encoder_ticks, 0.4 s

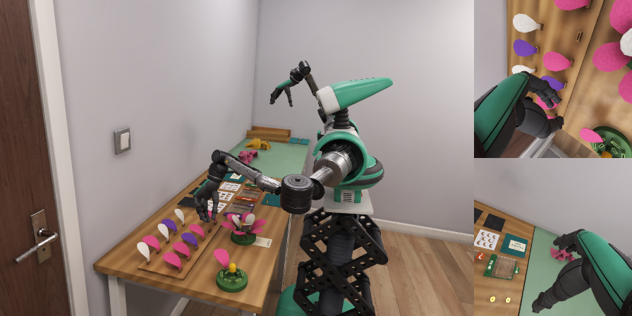R joints 135 79 -70 115 -89 115 -133, 353 -357 481, 1 0 -100, 96 -29 1, 96, tips 15 -12 123, 21 106 124, 4 106 125, -13 107 122, -28 104 102. L joints 70 69 -61 106 59 -94 -2, 469 400 143, -31 58 -75, -80 27 53, 21, tips 15 -29 124, 24 -65 126, 7 -65 125, -10 -40 66, -22 -39 60. Torso joints 252. Base. Camera 111 1362 695, 25 -92 -30, -96 -28 5
3582,2950,1248,3352,1032,3361,539,96,15,-12,123,21,106,124,4,106,125,-13,107,122,-28,104,102,2840,2833,1351,3250,2722,983,2026,21,15,-29,124,24,-65,126,7,-65,125,-10,-40,66,-22,-39,60,252,0,0,2048

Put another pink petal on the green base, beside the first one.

3580,2952,1247,3352,1032,3359,539,96,15,-12,123,21,106,124,4,106,125,-13,107,122,-28,104,102,2906,2578,1313,3099,2631,881,2264,21,15,-28,124,23,-65,126,7,-65,125,-10,-41,65,-21,-39,60,252,0,0,2048
